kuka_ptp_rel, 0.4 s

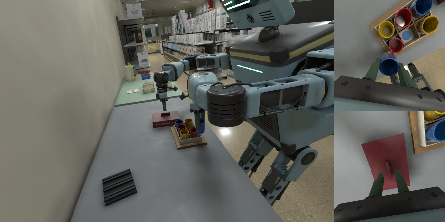R joints 102 60 -92 101 -94 83 -136, 479 -349 105, 0 0 -100, 6 100 0, 30. L joints 106 7 -93 109 -93 87 57, 339 -44 137, 0 0 -100, -71 -71 0, 45. Torso joints 473. Base. Camera 567 631 546, -9 -90 -43, -98 15 -10

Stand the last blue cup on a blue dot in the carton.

R: PTP_REL {A1 0.04, A2 -0.02, A3 0.02, A4 0.04, A5 -0.01, A6 0.04, A7 0.06}
L: PTP_REL {A1 -0.25, A2 -12.65, A3 0.04, A4 -16.53, A5 0.71, A6 -0.22, A7 -3.89}
L: GRIP(41.5)
